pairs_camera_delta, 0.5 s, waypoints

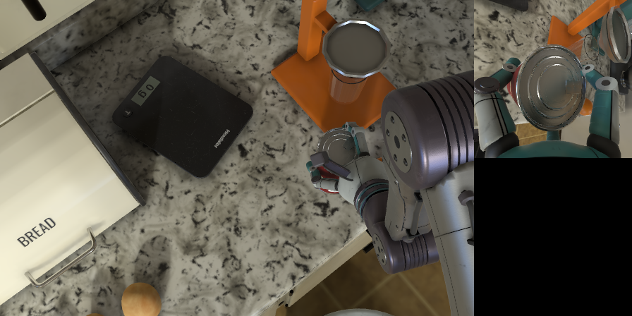R 167 -11 847, -16 -50 85, 89 -45 -10, 73, tips 0 -54 123, 31 18 122, -35 20 123. Camera 918, -5 -34 -94

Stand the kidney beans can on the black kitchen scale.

position x=-30 y=-15 z=+2 rotation rx=+0.3 ry=+0.1 rz=+0.1 grip=-15 thumb thumb_x=-1 thumb_y=+28 thumb_z=-1 index index_x=-11 index_y=-12 index_z=-3 middle middle_x=+22 middle_y=-26 middle_z=-11
